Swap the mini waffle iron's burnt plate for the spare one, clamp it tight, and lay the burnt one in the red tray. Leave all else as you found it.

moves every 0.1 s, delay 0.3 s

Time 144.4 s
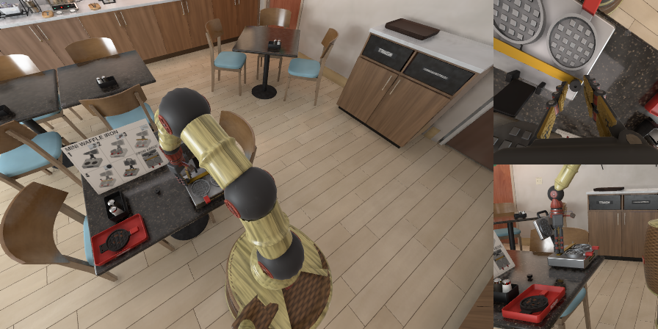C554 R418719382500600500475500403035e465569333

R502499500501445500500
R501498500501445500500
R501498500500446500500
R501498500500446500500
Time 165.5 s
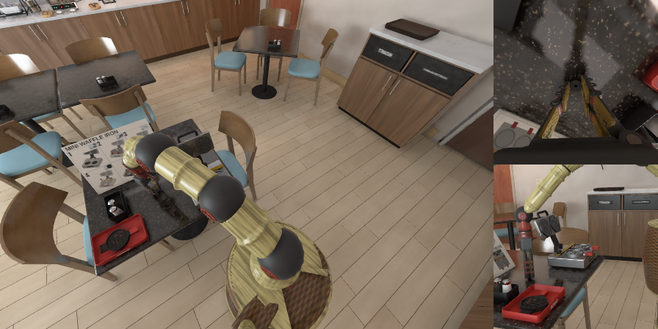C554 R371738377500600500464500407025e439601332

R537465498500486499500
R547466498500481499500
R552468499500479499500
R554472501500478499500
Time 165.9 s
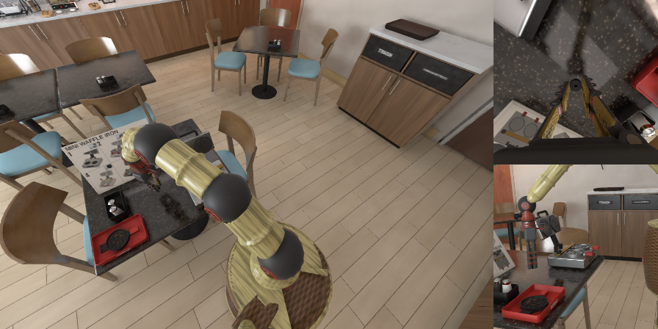C554 R380725377499600500476500403025e446586330

R555476505500476499500
R556482511500474499500
R557489518500471498500
R555494525500465498500
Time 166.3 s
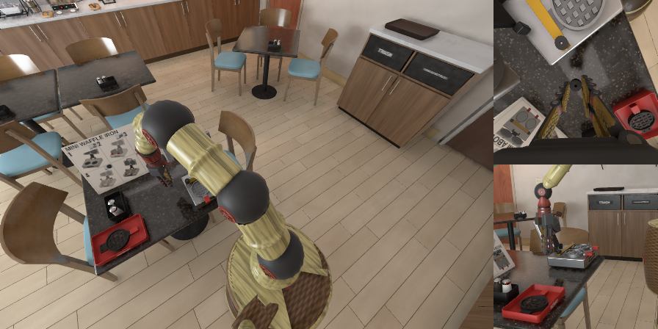C554 R402713378499600501510501401025e460570328

R553497530500460499500
R553499534500457499500
R552500535501455499500
R552501535501454499500
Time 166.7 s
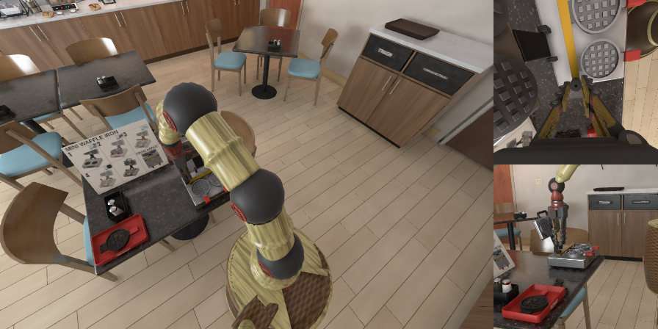C554 R425710387499600500558500419025e473564332

R551501534501455499500
R547502532501459499500
R541503527501466499500
R527506518501479500500
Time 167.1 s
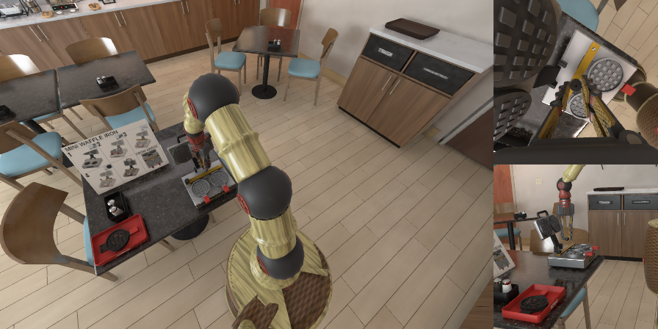C554 R447711402500600499597500474025e484564340

R514508509501491500500
R505506503501497499500
R501503500
hold
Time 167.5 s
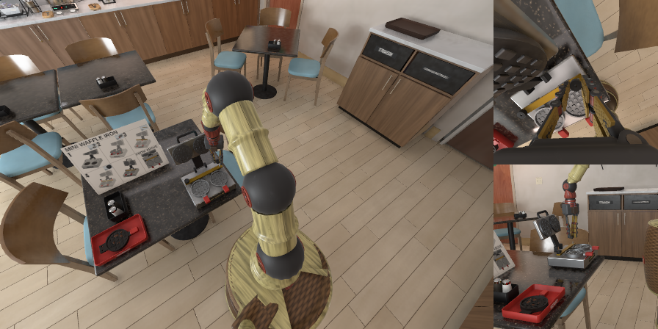C554 R459714410499600499600501508025e489567345

hold
hold
hold
hold
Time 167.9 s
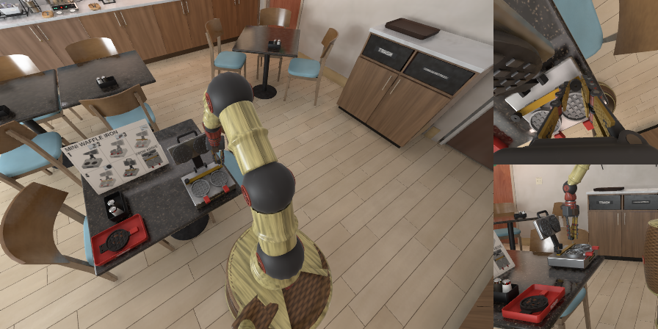C554 R460715411500600500600500508025e489568346

hold
hold
hold
hold
R499498498
Re496497506
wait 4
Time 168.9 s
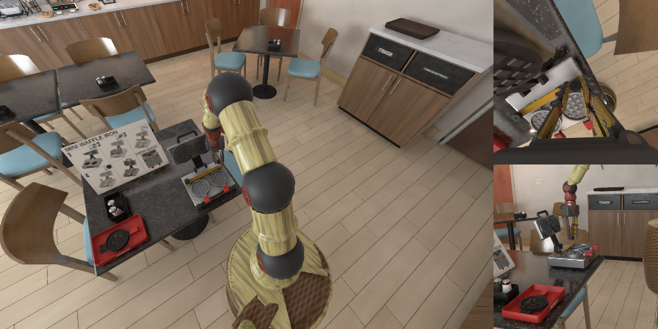C554 R459715411500600500600500508025e489567346

R501499497
R501501496500499500500
R501502496
R501504497
R501505497
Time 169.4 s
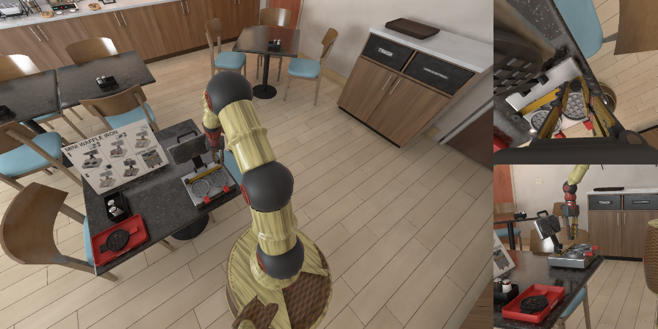C554 R459715410500600500600500508025e489567346

R500506498
R500506499
R500504499
R500501499
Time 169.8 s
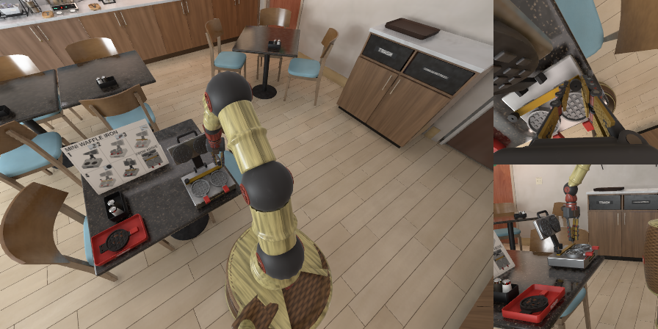C554 R460718409500600500600500509025e488568347

hold
hold
hold
hold
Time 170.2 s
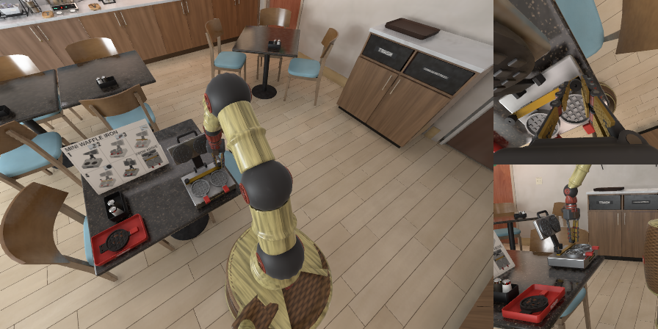C554 R460719409500600500600500509025e488569348

hold
R500500499500518500500
R500500499500537500500
R500500499500547501500
R500500499500552501500
R501500499500555500500
